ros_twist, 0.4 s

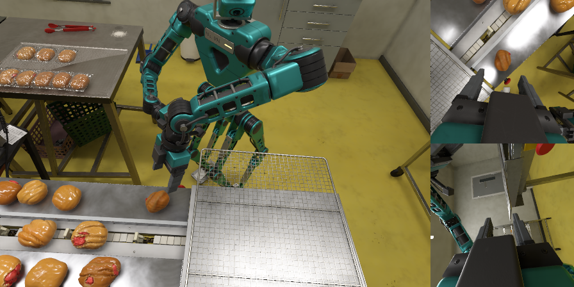R 366 137 952, -7 100 0, 0 0 -100, 45. L 553 274 1025, 31 -5 -95, -16 -99 0, 76. Camera 724 618 1622, -46 -44 -77, -73 68 5

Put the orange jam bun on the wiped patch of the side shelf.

finished: true
